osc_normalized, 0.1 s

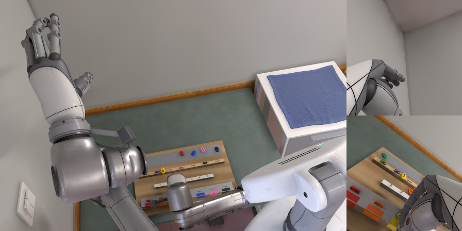R 510 -31 40, 0 0 -100, 81 -58 0, 0, tips 19 44 122, 19 59 124, 7 48 70, -11 45 62. L 503 148 852, 77 -62 -17, -35 -19 -92, 104, tips 9 10 133, 25 -112 135, 6 -113 135, -11 -113 131. Base. Camera -7 313 1235, 52 -39 -76, -66 -75 -8

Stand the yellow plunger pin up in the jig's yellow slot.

[0.000, 0.000, 0.000, 0.000, 0.000, 0.000, 1.00, 0.000, 0.000, 0.000, 0.000, 0.000, 0.000, 0.000, 0.000, 0.000, 0.000, 0.000, 0.000, 0.000, 0.000, 0.000, 0.000, 0.000, 0.000, -1.00, 0.000, 0.000, 0.000, 0.000, 0.000, 0.000, 0.000, 0.000, 0.000, 0.000, 0.000, 0.000, 0.000, 0.000, 0.000]
